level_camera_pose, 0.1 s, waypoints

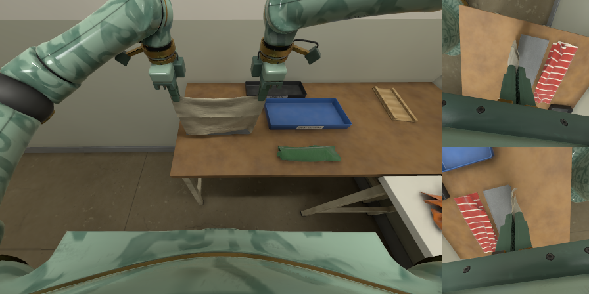R 125 300 373, 2 100 8, 0 8 -100, 3. L -137 301 370, -1 100 8, 0 -8 100, 2. Base. Head 0 58. Camera 545, 0 85 53, 100 0 0
R531575343502600508500508400003 L466575343499600508500492600002 B500500500 E500500

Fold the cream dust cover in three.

R531575334502600503500503400004 L466576334499600503500497600000 B500501500
